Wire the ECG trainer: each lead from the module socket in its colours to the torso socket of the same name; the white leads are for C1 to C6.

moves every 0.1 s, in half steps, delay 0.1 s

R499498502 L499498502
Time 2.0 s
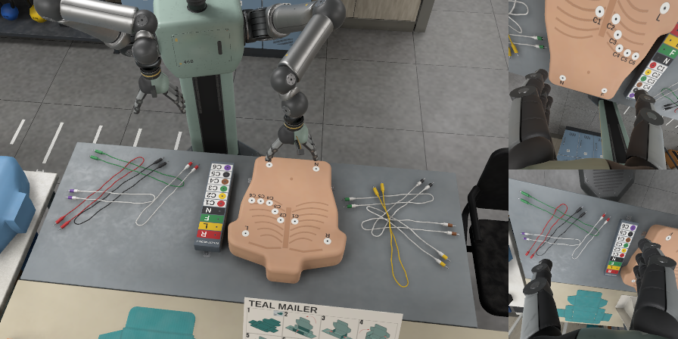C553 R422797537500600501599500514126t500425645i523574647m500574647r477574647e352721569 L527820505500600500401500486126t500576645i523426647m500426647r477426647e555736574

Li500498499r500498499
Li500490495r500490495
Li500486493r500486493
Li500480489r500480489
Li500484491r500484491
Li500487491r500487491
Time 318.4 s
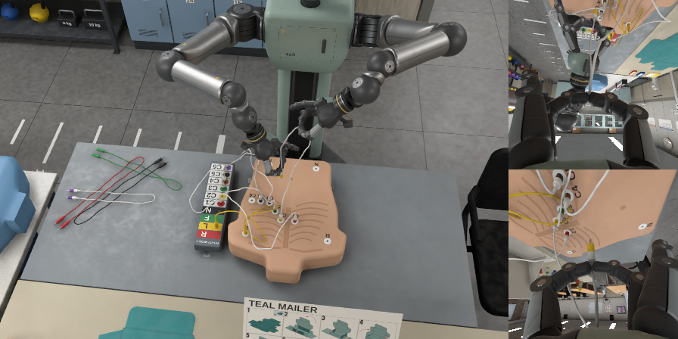C553 R515831498550584477541500591000t500489630i523588640m500507632r477586641e427778567 L528781496430572501498499400000t500502628i523413642m500487629r477423646e638741549

R392510521502530501500r500496502 L445542510499492480500
R386518520502536501500 L437550512499492480500
R389528519502538500500i500497501r500500499 L433556513499492480500
R393542518500538500500r500499500 L431566511499490478500
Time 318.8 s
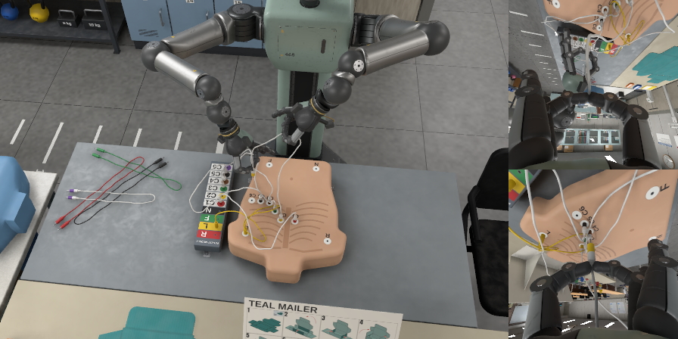C553 R490835502542584467563499577000t500489630i523584643m500507632r477582643e414781583 L515792498442582497503499400000t500502628i523413642m500487629r477423646e621737545

R403554516500534502500i500498501r500497501 L431576511499490478500
R417572514502526501500i500496502r500495502 L435588512499492478500e393508485
R435584512500518500500 L445590510499492480500e399514490
R457586509 L459584508500492482500
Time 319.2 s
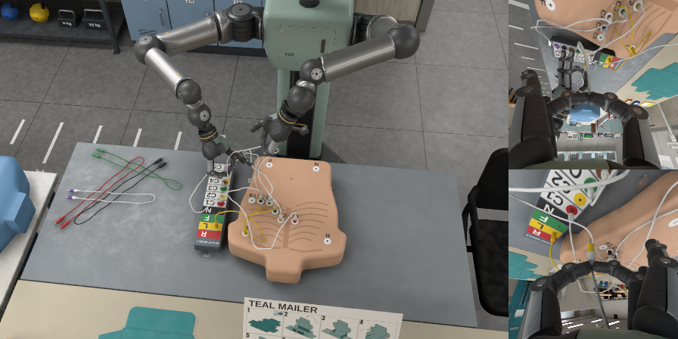C553 R471851504535585460578498563000t500489630i523580644m500507632r477579644e407788596 L501811500458590493509497400000t500502628i523413642m500487629r477423646e600739542

R477576508t500507495m500488492r500498501 L471572507499494486500
R491556504500500502500i500499500 L484552504500496490500
R499542502i500499500e501508498 L493536504500496494500
R502522501i500499500 L499518502
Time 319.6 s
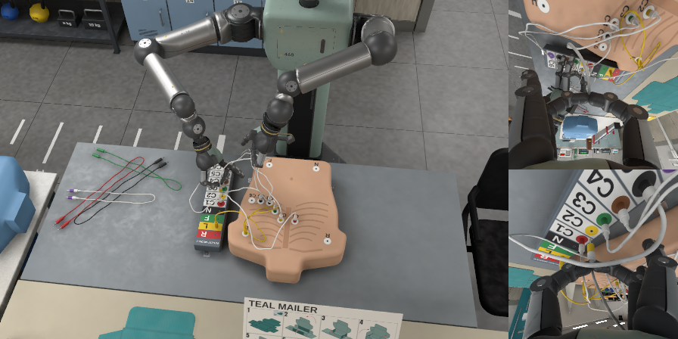C553 R468865505534585460578498562000t500489630i523578645m500507632r477578645e406792598 L496824501466594492513496401000t500502628i523413642m500487629r477423646e589743541

hold
L503498503
hold
hold
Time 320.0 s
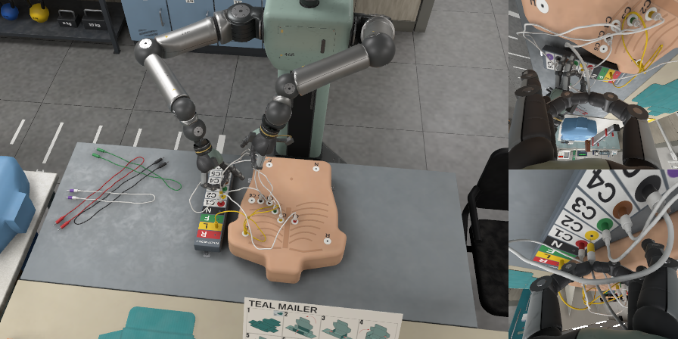C553 R468866505533585459579499562000t500489630i523578645m500507632r477577645e406792598 L495825501466594492513496401000t500502628i523413642m500487629r477423646e588744541

R502498501
hold
R504496501 L504498501
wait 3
R502500501 L503500503
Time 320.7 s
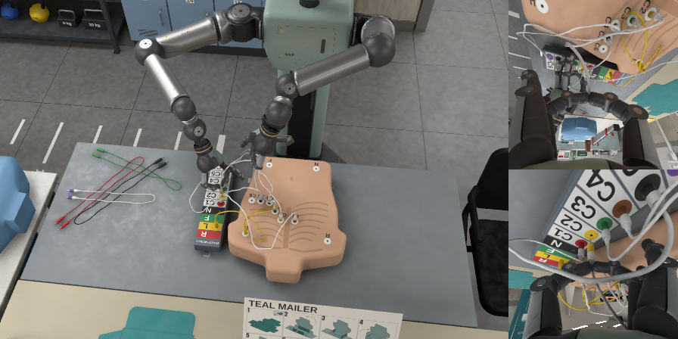C553 R468865505533585459578499562000t500489630i523578645m500507632r477577645e406792598 L496825501466594492513496401000t500502628i523413642m500487629r477423646e589744541

R505502503 L503504503
R507502502 L502508501
R506502500 L502510501
R504504501 L502510501
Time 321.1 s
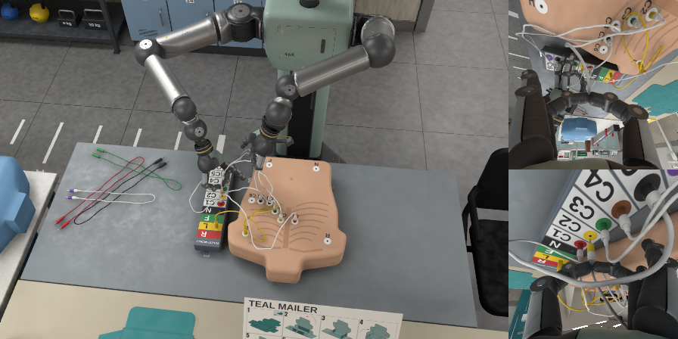C553 R469866505533585459578499562000t500489630i523578645m500507632r477577645e406792597 L496827501466594492513496401000t500502628i523413642m500487629r477423646e589744540

R503506503 L503510503
R503506503 L503508503
R502506501 L502508501
R502506501 L504506501
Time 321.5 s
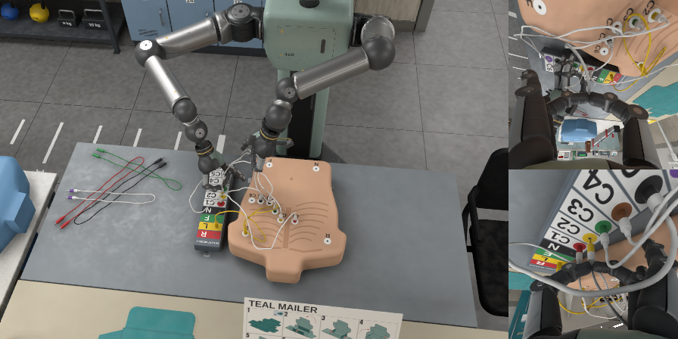C553 R469868505533585459578499562000t500489630i523578645m500507632r477577645e407793597 L496829501466594492513496401000t500502628i523413642m500487629r477423646e589746539

R502506501
R500506502t500507496m500489493
Rt500508495m500487492
Rt500509494m500485490
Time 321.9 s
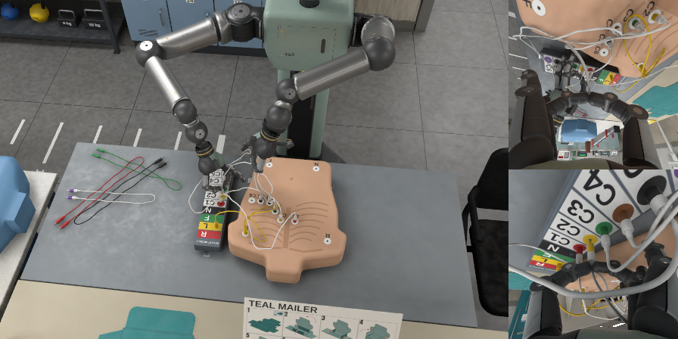C553 R469869505534585459578499562000t500489630i523578645m500507632r477577645e407793597 L496829501466594492513496401000t500502628i523413642m500487629r477423646e589746539

Rt500511493m500483488
Rt500512492m500481487
R503504503t500517487i500502499m500474478r500502499
R501508504t500524480m500466465
R499512504i500501500m500465464
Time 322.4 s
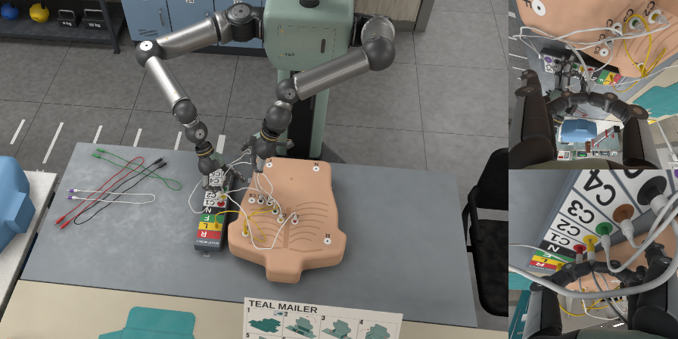C553 R469869505534585459578499562000t500489629i523579645m500507632r477578645e407793597 L496830501466594492513496401000t500502628i523413642m500487629r477423646e589746539

R499516504r500500501
R500516502t500524479i500499501r500499501
R501518504
R501522504
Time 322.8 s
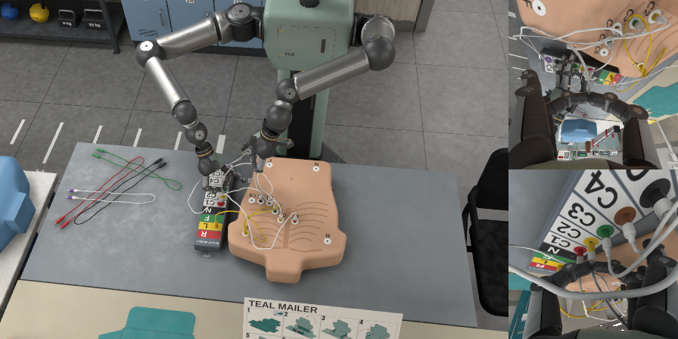C553 R469870505534585458579499562000t500489629i523579645m500507632r477578645e407794597 L496829501466594492513496401000t500502628i523413642m500487629r477423646e589746539

R501524506
R501528506 L500500500
R500532506
R501530506
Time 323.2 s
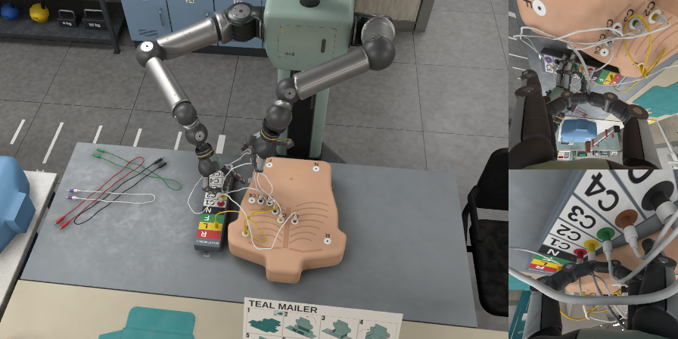C553 R468872505534584458579499562000t500489629i523578645m500507631r477578645e407795597 L496829501466594492513496401000t500502628i523413642m500487629r477423646e588746539

R503532505
R505534503
R505538503
R505542503
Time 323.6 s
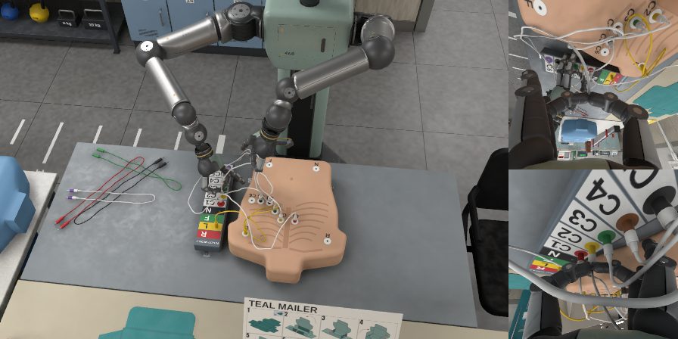C553 R468872505534584457579500562001t500489628i523578645m500507630r477578645e407795598 L496829501466594492513496401000t500502628i523413642m500487629r477423646e588746539

R501500498500500500500t500524481m500465468
hold
R503502495m500465466
hold
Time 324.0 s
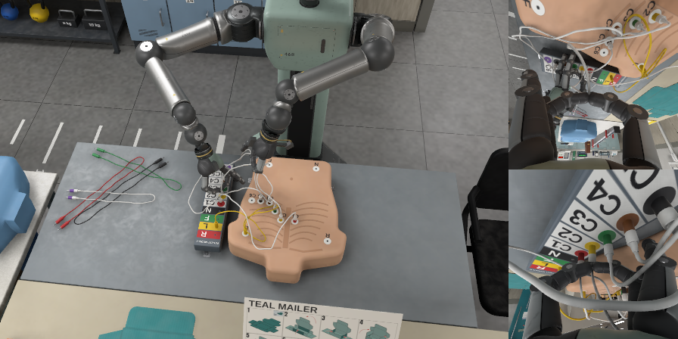C553 R468872505534584457579500562000t500489629i523578645m500507631r477578645e406795599 L496830501466594492513496401000t500502628i523413642m500487629r477423646e588746539

hold
hold
R502498500
hold
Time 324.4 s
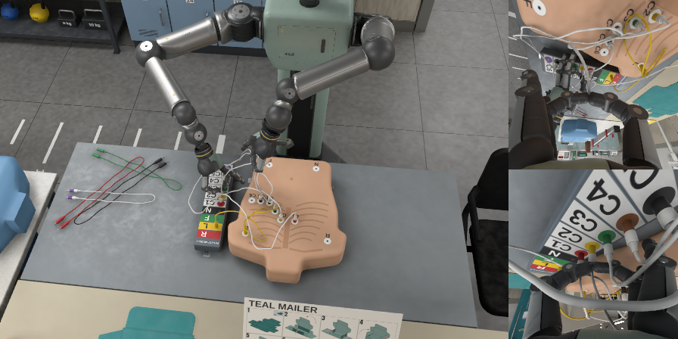C553 R468872505534584457579500562000t500489630i523578645m500506631r477578645e406795599 L496829501466594492513496401000t500502628i523413642m500487629r477423646e589746539

R502500500t500525478m500465464
hold
R502498501
hold
R502498501
hold
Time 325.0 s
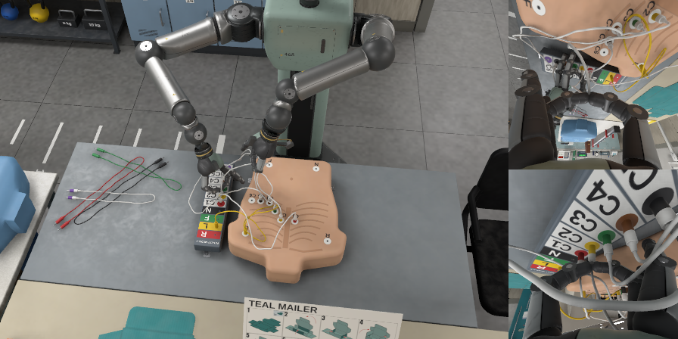C553 R468872505534584457579500562000t500489630i523578645m500506631r477578645e406795599 L496830501466594492513496401000t500502628i523413642m500487629r477423646e589746539

Rt500525478
Rt500521483i500504498m500470472r500504498
Rt500509492i500513493m500487488r500513493
Rt500497499i500518489m500504498r500517490
Rt500494499i500516490m500509499r500514491
Rt500494499i500511492m500510500r500513491
